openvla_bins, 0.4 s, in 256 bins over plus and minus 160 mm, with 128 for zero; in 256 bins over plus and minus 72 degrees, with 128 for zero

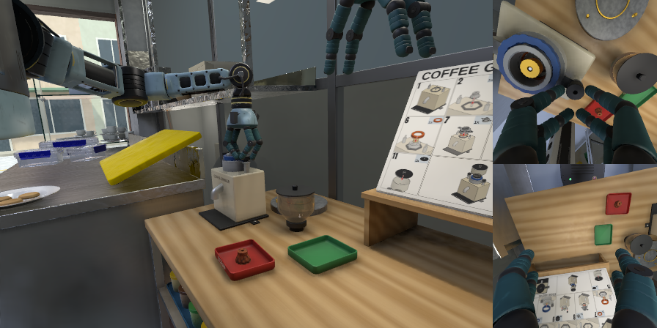R 171 -147 380, 6 98 18, -36 -15 92, 112, tips 19 -66 131, 19 66 131, -19 66 131, -19 -66 131. L -11 -24 801, 2 99 11, 85 4 -52, 27, tips 19 22 131, 19 -22 131, -19 -9 127, -19 9 127. Base. Camera 324, -6 -98 -18

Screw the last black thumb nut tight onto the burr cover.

128 128 128 128 128 128 255 128 128 128 128 128 128 128 128 128 128 128 128 140 127 129 123 42 112 68 128 128 128 128 129 128 128 119 131 128 137 131 128 128 128
